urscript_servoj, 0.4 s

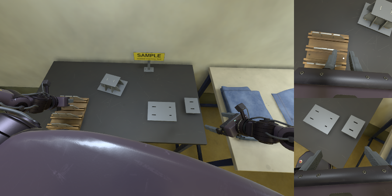R joints 21 78 -53 115 -33 -6 -122, 432 -242 1016, 37 44 -82, 77 -64 0, 110. L joints -17 110 -57 109 14 -14 -65, 320 549 992, 50 15 -85, 29 -96 -1, 31. Torso joints 931. Base. Camera 118 20 1625, 48 15 -86, 29 -96 0
servoj([0.3696, 1.3685, -0.9283, 1.9999, -0.5690, -0.1048, -2.1213]) # right
rq_move(0) # right
servoj([-0.2972, 1.9271, -0.9936, 1.9069, 0.2454, -0.2377, -1.1406]) # left
rq_move(184) # left
set_torso([0.931])
set_base([0.000, 0.000, 0.0000])

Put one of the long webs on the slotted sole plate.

servoj([0.3711, 1.3683, -0.9283, 2.0008, -0.5729, -0.1053, -2.1205]) # right
servoj([-0.2193, 1.8600, -0.8522, 1.8367, -0.2492, -0.2666, -0.6477]) # left
set_base([0.000, 0.000, -0.0005])
